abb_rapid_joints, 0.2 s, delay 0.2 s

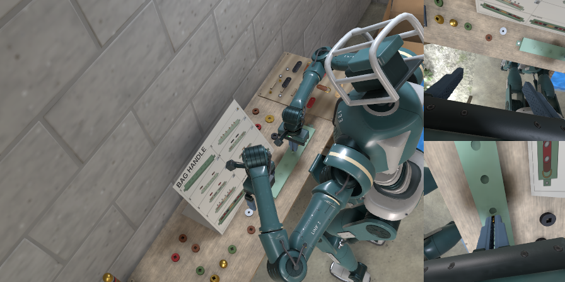R joints 65 16 -90 112 -114 92 5, 315 9 39, 0 1 -100, 100 0 0, 4. L joints 118 91 -84 136 -65 113 -130, 250 344 293, 0 0 -100, 0 -100 0, 110. Torso joints 360. Base. Camera -143 828 1493, 44 -39 -81, -83 -53 -19
T_ROB_R: MoveAbsJ [65.5,15.6,-89.8,111.9,-114.4,92.1,5.4], vmax, fine, tool0;
T_ROB_R: g_MoveTo 4.3;
T_ROB_L: MoveAbsJ [118.0,91.4,-84.1,135.8,-64.7,113.3,-130.3], vmax, fine, tool0;
T_ROB_L: g_MoveTo 110.0;
Set_torso [359.6];
Set_base [0.0,0.0,0.0];

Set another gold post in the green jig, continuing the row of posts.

T_ROB_R: MoveAbsJ [64.4,14.3,-91.0,109.7,-115.9,90.8,5.1], vmax, fine, tool0;
T_ROB_R: g_MoveTo 0.3;
Set_base [-0.1,0.0,0.0];
